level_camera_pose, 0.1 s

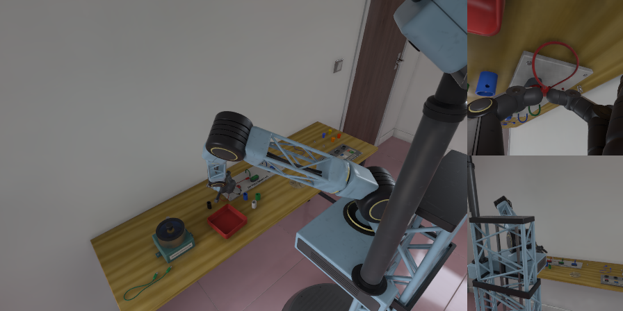R -72 1004 1084, 15 81 57, -88 -15 44, 4, tips 0 -16 158, 30 116 164, 0 12 160, -30 111 168. Base. Camera 1051, -3 59 81, 100 5 0
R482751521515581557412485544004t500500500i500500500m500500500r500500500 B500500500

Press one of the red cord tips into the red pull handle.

R482751521508585552415479548000t500506497i500497502m500491495r500497502
